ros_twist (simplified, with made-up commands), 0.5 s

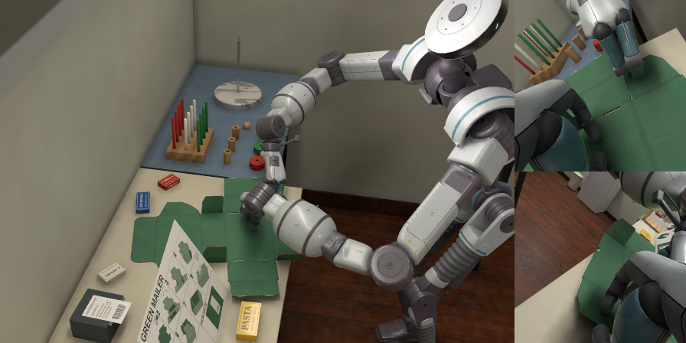R 605 -136 808, 6 11 -99, 9 99 11, 8, tips 24 38 133, 26 79 135, 8 54 92. L 710 -24 801, 7 -7 -100, -10 99 -8, 6, tips 23 -40 131, 27 -77 134, 9 -54 87. Base. Camera 1009 1578 2243, -16 -79 -60, -99 17 3

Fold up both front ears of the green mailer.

right_twist: {linear: {x: 0.003, y: 0.029, z: 0.035}, angular: {x: 0.00, y: 0.00, z: 0.00}}
right_gripper: {position: 0.008}
right_thumb: {thumb_x: 0.000, thumb_y: 0.000, thumb_z: 0.000}
right_index: {index_x: 0.000, index_y: 0.000, index_z: 0.000}
right_middle: {middle_x: 0.000, middle_y: 0.000, middle_z: 0.000}
left_twist: {linear: {x: 0.000, y: 0.000, z: 0.000}, angular: {x: 0.00, y: 0.00, z: 0.00}}
left_gripper: {position: 0.007}
left_thumb: {thumb_x: 0.000, thumb_y: 0.000, thumb_z: 0.000}
left_index: {index_x: 0.000, index_y: 0.000, index_z: 0.000}
left_middle: {middle_x: 0.000, middle_y: 0.000, middle_z: 0.002}
cmd_vel: {linear: {x: 0.000, y: 0.000}, angular: {z: 0.000}}
